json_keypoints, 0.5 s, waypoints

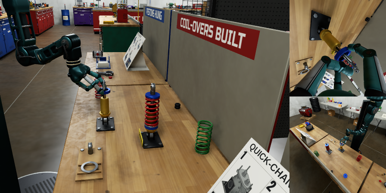R 289 -319 170, 53 -45 -72, 55 -46 69, 56, tips 0 29 107, 34 20 155, -34 20 155. Base. Camera -209 -1233 566, 60 71 -38, 77 -64 3
{"arm": {"points": [226.2, -265.4, 256.9, 268.5, -301.8, 144.1, 310.3, -336.9, 196.6], "thumb": [0.0, 29.2, 106.8], "index": [34.2, 19.8, 154.6], "middle": [-34.3, 19.8, 154.5]}, "base": [0.0, 0.0, 0.000]}

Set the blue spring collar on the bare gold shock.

{"arm": {"points": [226.8, -265.6, 219.5, 272.0, -304.0, 110.8, 306.3, -332.6, 152.3], "thumb": [0.0, 29.4, 106.4], "index": [23.6, 13.8, 152.4], "middle": [-23.8, 13.9, 152.4]}}
